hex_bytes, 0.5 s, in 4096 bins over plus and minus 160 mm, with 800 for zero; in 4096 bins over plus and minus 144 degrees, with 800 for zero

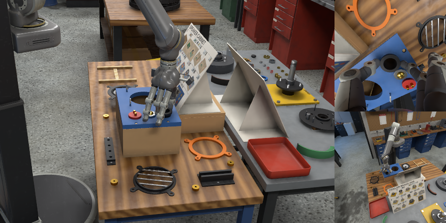R 26 725 1385, -2 100 -1, -47 -1 -88, 53, tips 0 -39 176, 30 106 172, 0 37 178, -30 95 176. Base. Camera 1694, 2 47 88, 100 -5 0

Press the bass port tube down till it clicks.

7FD80577380080080093A8007C28008008B777E8008458018008F7771800800800
